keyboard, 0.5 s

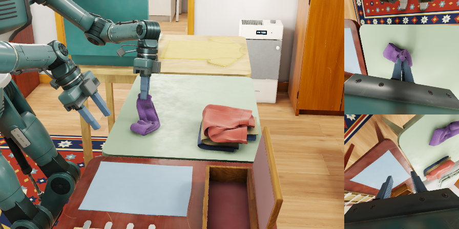R -193 535 1098, 51 86 3, 38 -25 89, 49. L -91 578 1357, -7 96 -25, 28 27 92, 4. Base. Camera 1414, 0 43 90, 100 0 0

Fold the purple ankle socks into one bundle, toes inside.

L> a12 f13 s48 i8 e8 l3 z2
